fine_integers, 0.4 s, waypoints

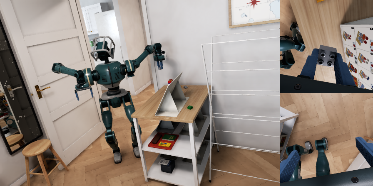R 409 -255 997, 0 0 -100, 0 -100 0, 110. L 222 492 1071, 0 -1 -100, 91 42 0, 30. Base. Camera 2139 -44 1531, -93 14 -33, 20 96 -17
40939,-25476,99728,-31415,26,-22,11000,22240,49184,107122,16960,26385,-98,3031,0,0,0

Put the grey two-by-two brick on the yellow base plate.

40929,-25477,99734,-31414,28,-23,11000,13549,61223,100965,14417,27881,-90,0,9,-7,2
